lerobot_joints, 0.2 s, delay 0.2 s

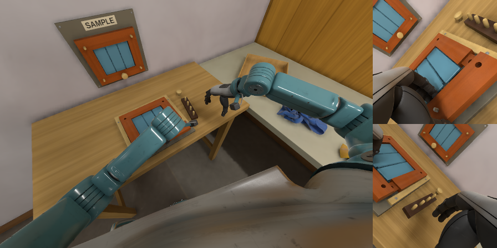R joints 32 63 -34 125 50 -66 29, 442 -267 973, 1 0 -100, 94 35 1, 75, tips 15 2 124, 21 91 126, 4 92 125. L joints 40 -3 -62 99 -4 -113 71, 411 -24 912, -9 5 -99, -96 -25 8, 37, tips 15 -19 124, 21 -71 125, 4 -72 125. Torso joints 357. Base. Camera 120 -24 1402, 54 -19 -82, -33 -94 0
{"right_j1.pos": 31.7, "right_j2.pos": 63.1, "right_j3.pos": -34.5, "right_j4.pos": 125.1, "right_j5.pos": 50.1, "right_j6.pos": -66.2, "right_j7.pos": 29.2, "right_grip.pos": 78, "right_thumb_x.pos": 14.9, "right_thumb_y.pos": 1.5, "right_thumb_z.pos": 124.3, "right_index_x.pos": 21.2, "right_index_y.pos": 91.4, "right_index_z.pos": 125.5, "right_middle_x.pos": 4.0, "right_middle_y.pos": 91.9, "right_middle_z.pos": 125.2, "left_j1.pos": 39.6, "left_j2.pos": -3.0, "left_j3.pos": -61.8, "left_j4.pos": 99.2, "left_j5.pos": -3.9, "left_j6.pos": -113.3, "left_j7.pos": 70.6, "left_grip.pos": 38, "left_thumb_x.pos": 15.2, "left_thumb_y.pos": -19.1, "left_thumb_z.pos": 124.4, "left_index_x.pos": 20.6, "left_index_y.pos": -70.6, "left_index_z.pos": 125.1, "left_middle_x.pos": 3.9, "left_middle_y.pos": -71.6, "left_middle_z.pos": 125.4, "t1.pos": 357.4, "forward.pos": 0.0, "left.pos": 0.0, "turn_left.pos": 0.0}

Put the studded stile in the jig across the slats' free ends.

{"right_j1.pos": 31.7, "right_j2.pos": 63.1, "right_j3.pos": -34.5, "right_j4.pos": 125.1, "right_j5.pos": 50.0, "right_j6.pos": -66.2, "right_j7.pos": 29.2, "right_grip.pos": 79, "right_thumb_x.pos": 15.0, "right_thumb_y.pos": 1.6, "right_thumb_z.pos": 124.3, "right_index_x.pos": 21.2, "right_index_y.pos": 91.6, "right_index_z.pos": 125.5, "right_middle_x.pos": 3.9, "right_middle_y.pos": 92.6, "right_middle_z.pos": 125.4, "left_j1.pos": 41.3, "left_j2.pos": -1.4, "left_j3.pos": -64.9, "left_j4.pos": 97.1, "left_j5.pos": -0.1, "left_j6.pos": -110.7, "left_j7.pos": 74.3, "left_grip.pos": 23, "left_thumb_x.pos": 18.1, "left_thumb_y.pos": -53.2, "left_thumb_z.pos": 114.1, "left_index_x.pos": 20.1, "left_index_y.pos": -49.8, "left_index_z.pos": 119.1, "left_middle_x.pos": 4.3, "left_middle_y.pos": -59.7, "left_middle_z.pos": 121.9, "t1.pos": 357.8, "forward.pos": 0.0, "left.pos": 0.0, "turn_left.pos": 0.0}
